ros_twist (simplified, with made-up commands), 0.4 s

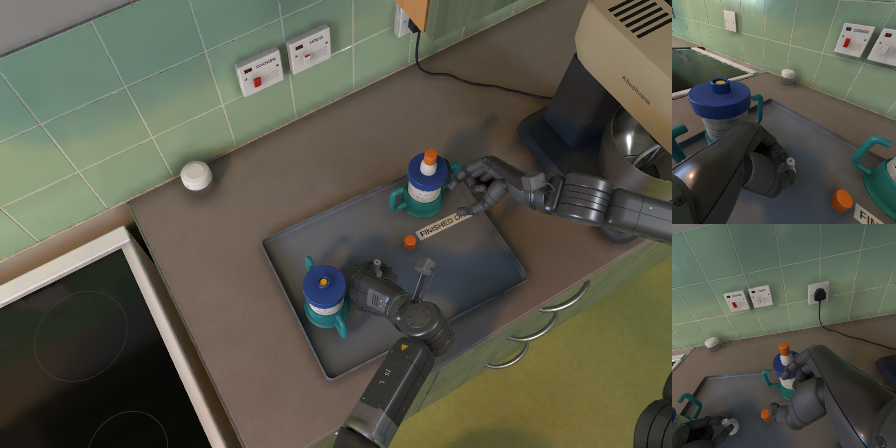R 487 -396 179, 46 55 -70, 76 -64 0, 24, tips 15 19 124, 15 72 125, 6 44 74, -10 40 66, -21 39 59. L 550 -242 42, 35 -61 -71, -87 -50 0, 3, tips 15 -33 124, 16 -58 125, 6 -44 72, -10 -40 64, -22 -39 58. Base. Camera 296 130 1137, 31 -32 -90, -77 -64 -3

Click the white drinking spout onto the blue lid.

right_twist: {linear: {x: 0.000, y: 0.000, z: 0.000}, angular: {x: 0.00, y: 0.00, z: 0.00}}
right_gripper: {position: 0.021}
right_thumb: {thumb_x: -0.002, thumb_y: -0.003, thumb_z: 0.001}
right_index: {index_x: -0.001, index_y: 0.007, index_z: 0.001}
right_middle: {middle_x: 0.000, middle_y: 0.000, middle_z: 0.000}
right_ring: {ring_x: 0.000, ring_y: 0.000, ring_z: 0.003}
right_little: {little_x: 0.000, little_y: 0.000, little_z: 0.000}
left_twist: {linear: {x: -0.011, y: 0.001, z: 0.032}, angular: {x: -0.02, y: 0.01, z: -0.07}}
left_gripper: {position: 0.001}
left_thumb: {thumb_x: 0.000, thumb_y: -0.003, thumb_z: -0.001}
left_index: {index_x: 0.000, index_y: 0.003, index_z: 0.000}
left_middle: {middle_x: 0.000, middle_y: -0.001, middle_z: -0.010}
left_ring: {ring_x: 0.000, ring_y: 0.000, ring_z: -0.011}
left_little: {little_x: 0.003, little_y: -0.001, little_z: -0.006}
cmd_vel: {linear: {x: 0.000, y: 0.000}, angular: {z: 0.000}}
